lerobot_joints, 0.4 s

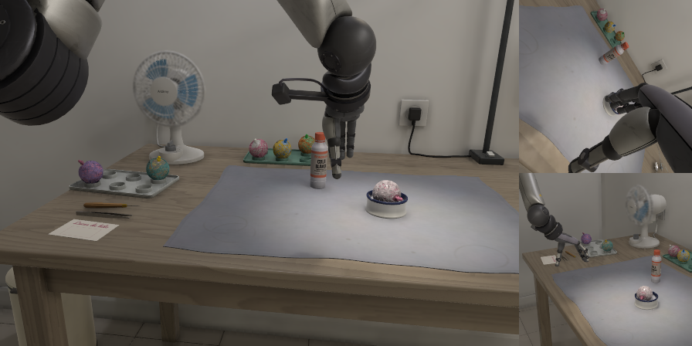R joints 149 16 -61 115 -94 48 53, 349 -469 171, 2 -7 -100, 100 0 2, 81, tips 13 -10 103, 18 89 104, 3 90 105, -11 90 102. Torso joints 712. Camera -308 -443 355, 94 14 -30, 14 -99 0
{"j1.pos": 149.3, "j2.pos": 16.2, "j3.pos": -61.1, "j4.pos": 114.7, "j5.pos": -94.0, "j6.pos": 47.9, "j7.pos": 52.9, "grip.pos": 100, "thumb_x.pos": 12.5, "thumb_y.pos": -10.4, "thumb_z.pos": 103.3, "index_x.pos": 17.8, "index_y.pos": 89.0, "index_z.pos": 104.3, "middle_x.pos": 3.3, "middle_y.pos": 89.6, "middle_z.pos": 105.3, "ring_x.pos": -10.6, "ring_y.pos": 89.9, "ring_z.pos": 102.2, "t1.pos": 712.2}

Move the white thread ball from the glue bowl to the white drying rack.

{"j1.pos": 137.2, "j2.pos": 24.4, "j3.pos": -43.7, "j4.pos": 93.4, "j5.pos": -70.9, "j6.pos": 29.2, "j7.pos": 44.4, "grip.pos": 100, "thumb_x.pos": 12.5, "thumb_y.pos": -10.3, "thumb_z.pos": 103.3, "index_x.pos": 17.8, "index_y.pos": 89.0, "index_z.pos": 104.3, "middle_x.pos": 3.3, "middle_y.pos": 89.6, "middle_z.pos": 105.3, "ring_x.pos": -10.6, "ring_y.pos": 89.9, "ring_z.pos": 102.2, "t1.pos": 712.8}
